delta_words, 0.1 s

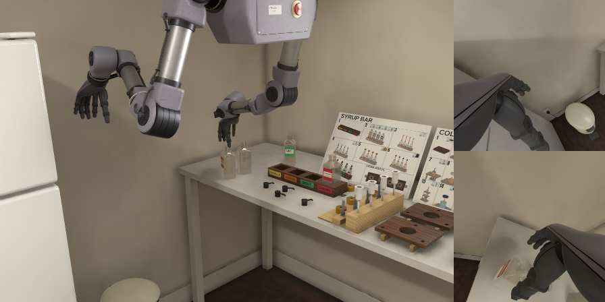R -24 534 1914, 0 100 0, -30 0 95, 88, tips 15 -5 124, 25 98 125, 5 98 126, -15 99 122, -38 93 108. L -433 306 1449, 0 100 0, 66 0 -76, 96, tips 15 12 123, 26 -105 124, 5 -106 125, -16 -106 122, -40 -102 103. Base. Camera 703, -1 29 96, 100 4 0

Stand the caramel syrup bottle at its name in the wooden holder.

R right 1 down 5 near 1 tipaway 0 close 1t500500500i500499500m500500500r501500500l500500500 L right 0t500500500 B500500500
